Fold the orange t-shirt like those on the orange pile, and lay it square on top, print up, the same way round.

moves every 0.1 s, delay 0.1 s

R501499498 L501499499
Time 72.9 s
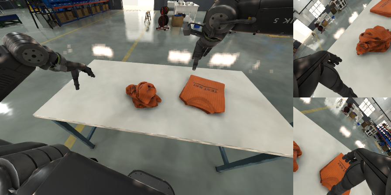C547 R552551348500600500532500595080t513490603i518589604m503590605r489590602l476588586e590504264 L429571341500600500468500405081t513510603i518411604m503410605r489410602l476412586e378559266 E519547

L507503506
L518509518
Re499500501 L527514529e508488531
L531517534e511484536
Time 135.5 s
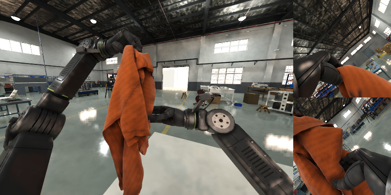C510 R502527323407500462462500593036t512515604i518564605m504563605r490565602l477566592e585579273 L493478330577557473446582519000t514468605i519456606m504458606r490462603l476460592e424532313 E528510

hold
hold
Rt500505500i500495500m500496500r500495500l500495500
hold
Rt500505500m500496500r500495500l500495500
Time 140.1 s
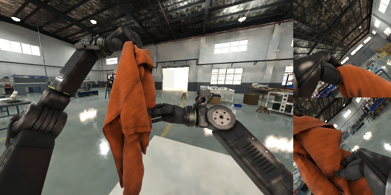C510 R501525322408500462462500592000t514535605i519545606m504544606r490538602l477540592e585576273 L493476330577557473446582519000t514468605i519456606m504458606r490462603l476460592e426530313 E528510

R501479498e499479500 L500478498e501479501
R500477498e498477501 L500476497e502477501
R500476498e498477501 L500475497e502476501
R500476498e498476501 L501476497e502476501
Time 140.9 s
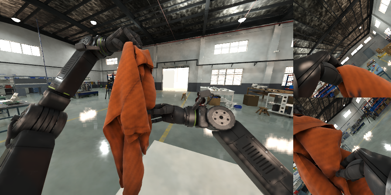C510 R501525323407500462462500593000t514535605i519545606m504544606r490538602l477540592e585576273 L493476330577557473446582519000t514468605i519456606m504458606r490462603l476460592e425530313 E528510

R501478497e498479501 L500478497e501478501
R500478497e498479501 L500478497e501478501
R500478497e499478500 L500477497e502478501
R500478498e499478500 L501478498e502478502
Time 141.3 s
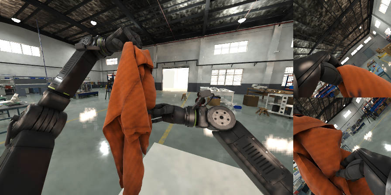C510 R501525322407500462462500593000t514535605i519545606m504544606r490538602l477540592e585577272 L493476330577557473446582519000t514468605i519456606m504458606r490462603l476460592e425530313 E528510

R501476498e499477501 L501476498e502477501
R501476498e498477501 L501477498e501476501
R501478498e499478500 L500478497e500478501
R500483498e500482499 L500482497e498482502
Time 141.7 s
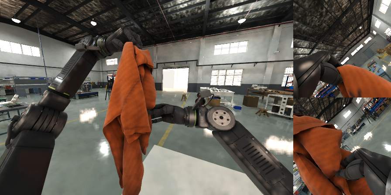C510 R501525322407500462462500593000t514535605i519545606m504544606r490538602l477540592e585577272 L493476330577557473446582519000t514468605i519456606m504458606r490462603l476460592e425531313 E528510

R500489498 L500488497e498488502
Le499493501
hold
hold
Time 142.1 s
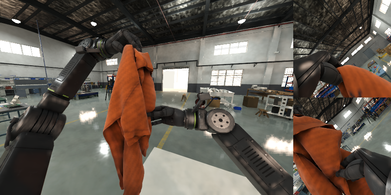C510 R501527323407500462462500593000t514535605i519545606m504544606r490538602l477540592e585578272 L493478330578557473446582519000t514468605i519456606m504458606r490462603l476460592e424532313 E528510

hold
R501498497
hold
hold
hold
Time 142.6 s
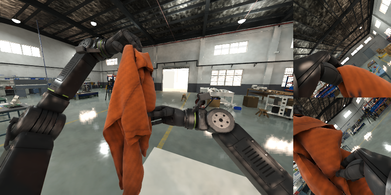C510 R501527322407500462462500593000t514535605i519545606m504544606r490538602l477540592e585578272 L493478330577557473446582519000t514468605i519456606m504458606r490462603l476460592e424532313 E528510

R514494496500502499500
R528488495501504498500
R538483493501506497500
R540482493501507496500
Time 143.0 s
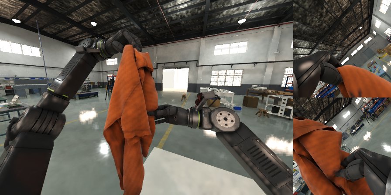C510 R505526322407501464464500593000t514535605i519545606m504544606r490538602l477540592e588577271 L493478330578557473446582519000t514468605i519456606m504458606r490462603l476460592e424532313 E528510

R540482493501507496500
R539482493501507496500
R537481493501507497500
R535478493502507497500
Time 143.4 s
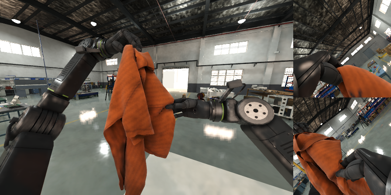C510 R519520321404506472472501596000t514535605i519545606m504544606r490538602l477540592e596572266 L493478330577557473446582519000t514468605i519456606m504458606r490462603l476460592e424532313 E528510

R532474493505508495500
R530470493509510492500
R526466492511511491500 L501499497
R524464492511512491500
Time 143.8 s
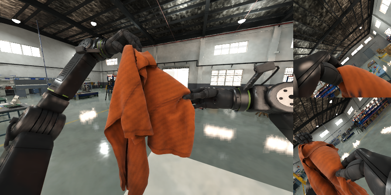C510 R531512320402513482482497598000t514535605i519545606m504544606r490538602l477540592e601565262 L493478330577557473446582519000t514468605i519456606m504458606r490462603l476460592e424532313 E528510

R522463492511512491500
R522463492512512490500
R522463492512512490500e505467486
R521465492511512491500
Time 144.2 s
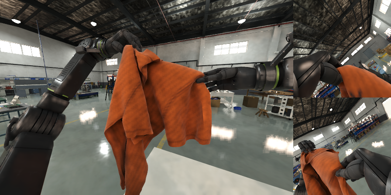C510 R539499319403526499495484599000t514535605i519546606m504544606r490538602l477540592e604554258 L493478330578557473446582519000t514468605i519456606m504458606r490462603l476460592e424532313 E528510

R515475493508508494500
hold
hold
hold
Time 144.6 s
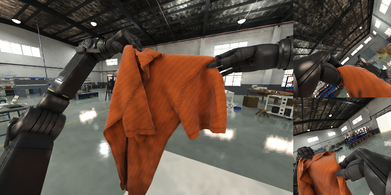C510 R544490318407534512503474597000t514536605i519546607m504544606r490538602l477540592e605546254 L493478330578557473446582519000t514468605i519456606m504458606r490462603l476460592e424532313 E528510

hold
hold
hold
hold
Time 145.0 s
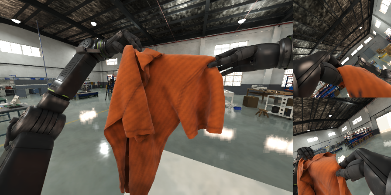C510 R544490318407534512504474597000t514536605i519546607m504544606r490538602l477540592e605546254 L493478330577557473446582519000t514468605i519456606m504458606r490462603l476460592e424532313 E528510

hold
hold
hold
hold
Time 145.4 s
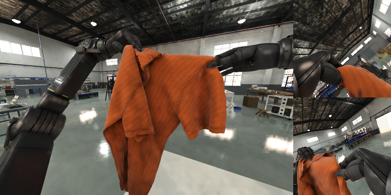C510 R544490318407534512504474597000t514536605i519546607m504544606r490538602l477540592e605546254 L493478330578557473446582519000t514468605i519456606m504458606r490462603l476460592e424532313 E528510

hold
hold
hold
hold
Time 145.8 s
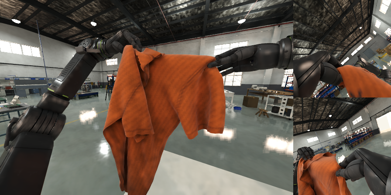C510 R544490318407534512504474597000t514536605i519546607m504544606r490538602l477540592e605546254 L493478330578557473446582519000t514468605i519456606m504458606r490462603l476460592e424532313 E528510

hold
hold
hold
hold
hold
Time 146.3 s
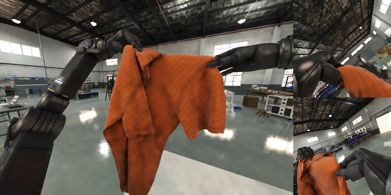C510 R544490318407534512504474597000t514536605i519546607m504544606r490538602l477540592e605546254 L493478330578557473446582519000t514468605i519456606m504458606r490462603l476460592e424532313 E528510

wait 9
Lt505462477i496525487
Lt503473486i497514493m499503497r499492501l498493502
Lt500501499i499490501m499484501r498480502l498483503
Lt499525500i500470501m499470500r498467501l499470501
Lt499532500i495469499r501471499l502472498
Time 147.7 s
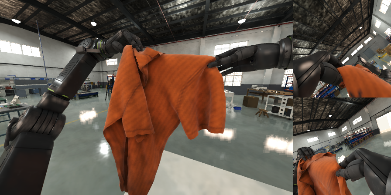C510 R544490318407534512504474597000t514536605i519546607m504544606r490538602l477540592e605546254 L493478330578557473446582519001t514467604i522455606m503453606r489454604l474453594e424532313 E528510

Lt499532498i497477497m501483499r502483498l502481497
Lt500513499i498491498m500492499r502492498l502491497
Lt500502499i500498499
Lt501497500l501497499
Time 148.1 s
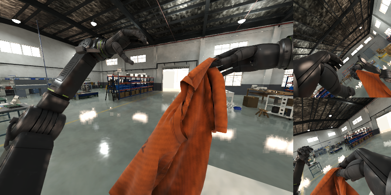C510 R544491318407534512504474597000t514536605i519546606m504544606r490538602l477540592e605546254 L493478330577557473446582519063t513500604i518424605m503426606r489426603l476425592e424532313 E528510

Lt500498500i500501500
hold
hold
hold
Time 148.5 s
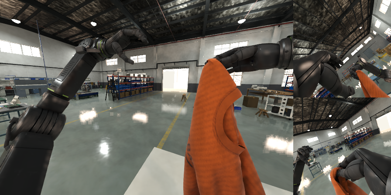C510 R544490318407533512504474597000t514536605i519546606m504544606r490538602l477540592e605546254 L493478330577557473446582519060t513497604i518424605m503424605r490424602l477423591e424532313 E528510

hold
R500499498
hold
hold
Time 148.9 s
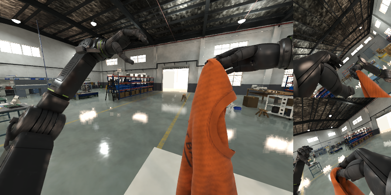C510 R544490318407533512504474597000t514536605i519546606m504544606r490538602l477540592e605546254 L493478330577557473446582519060t513497604i518425605m503424605r490424602l477423591e424532313 E528510

hold
L492501500503494504500
L483502502505488509500
L471504507505483511500
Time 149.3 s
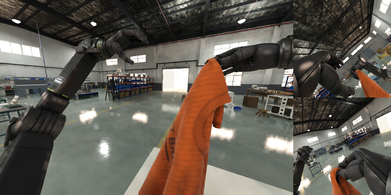C510 R544490318407533512504474597000t514536605i519546606m504544606r490538602l477540592e605546254 L493478330577558474445581518060t513497604i518425605m503424605r490424602l477423591e423532313 E528510

R500498497500501500500 L466506511503481511500
R503498497500502498500 L472511515499481510500
R507497498501504496500 L483517519494482510500
R511497499501505495500 L497522521490483510500
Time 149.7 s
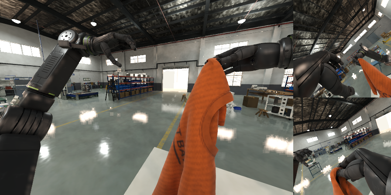C510 R545490318407534513504474596000t514536605i519546606m504544606r490538602l477540592e605546254 L482481335572568492432573508060t513497604i518425605m503424605r490424602l477423591e417530308 E528510

R513497499502506495500 L505526523487484509500
R513496498502506495500 L509528522486485508500
R512496497502506494500 L508529522486485508500
R510496497501506494500 L506530522487485507500
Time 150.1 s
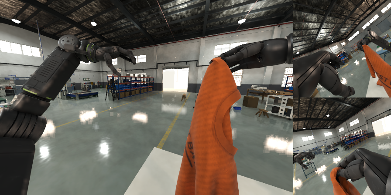C510 R548490318410539520509472596000t514536605i519546607m504544606r490538602l477540592e606543252 L482490344566575495425564483060t513497604i518425605m503424605r490424602l477423591e414532307 E528510

R510496497501506494500 L504532523487484507500
R510496497501506494500 L502536523486483507500
R511496498501506494500 L502538524486483507500
R511496498502506494500 L501540523486482506500
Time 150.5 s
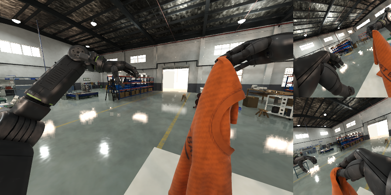C510 R552489318415546527513470594000t514536605i519546607m504544606r490538602l477540592e607541250 L483502353560580494426553459060t513497604i518425605m503424605r490424602l477423591e412535306 E528510

R511496498502505494500 L500540522486483506500
R511496498502506494500 L498541521487483505500
R510496497501506494500e502490491 L496542520487483505500e494514501
R510497497501506495500e503489489 L495545519488483504500
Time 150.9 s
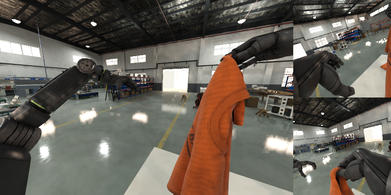C510 R556488319421551533517467593000t514536605i519546607m504544606r490538602l477540592e607538248 L483517361556583492434538436060t513497604i518425605m503424605r490424602l477423591e409539306 E528510

R510496497501506495500e503490488 L494548518487482504500
R511496497502506494500e501492491 L492552516487482504500
R511496498502505494500e500493494 L491554515487482504500
R511497498501505494500 L490557513487482503500
